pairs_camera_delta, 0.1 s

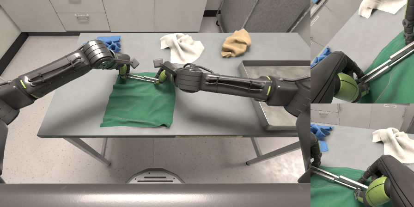R 6 -102 637, -52 32 79, 17 -87 47, 5, tips 15 31 124, 16 57 126, 7 44 65, -10 42 57, -22 41 52. L -125 -120 651, 0 53 85, -25 82 -51, 0, tips 16 -36 123, 16 -58 125, 7 -45 64, -10 -42 57, -22 -41 52. Base. Head 0 58. Camera 1327, 0 -53 -85

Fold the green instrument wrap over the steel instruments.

R: position x=+0 y=-4 z=-6 grip=-5 thumb thumb_x=+0 thumb_y=+7 thumb_z=-2 index index_x=+1 index_y=-7 index_z=-2 middle middle_x=+0 middle_y=+0 middle_z=+0 ring ring_x=+0 ring_y=+0 ring_z=+0 little little_x=+0 little_y=+0 little_z=+0 | L: position x=+0 y=-4 z=-6 rotation rx=+0.1 ry=+0.0 rz=+0.0 grip=-1 thumb thumb_x=+0 thumb_y=-4 thumb_z=-1 index index_x=+1 index_y=+4 index_z=-2 middle middle_x=+0 middle_y=+0 middle_z=+0 ring ring_x=+1 ring_y=+1 ring_z=+0 little little_x=+0 little_y=+0 little_z=+0 | base forward=+0 left=+0 turn_left=+0.0
